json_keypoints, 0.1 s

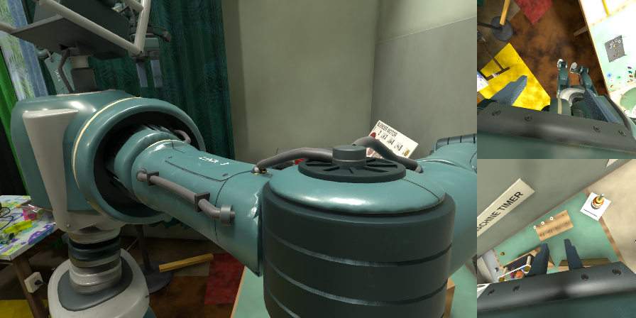R 413 -558 222, 32 -22 -92, -88 -43 -20, 31. L 247 252 523, 0 0 -100, 0 -100 0, 110. Base. Camera -67 -610 541, 55 77 -30, 80 -60 -8
{"right": {"points": [373.8, -531.9, 332.4, 434.8, -547.5, 227.1, 390.4, -569.4, 216.8]}, "left": {"points": [246.8, 251.9, 643.0, 246.8, 186.8, 523.0, 246.8, 316.8, 522.9]}, "base": [0.0, 0.0, 0.000]}

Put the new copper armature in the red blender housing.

{"right": {"points": [364.0, -581.6, 330.9, 413.8, -603.2, 221.0, 365.8, -617.1, 213.6]}, "left": {"points": [246.7, 251.8, 643.0, 246.8, 186.7, 523.0, 246.8, 316.7, 523.0]}, "base": [0.1, 0.2, 0.000]}
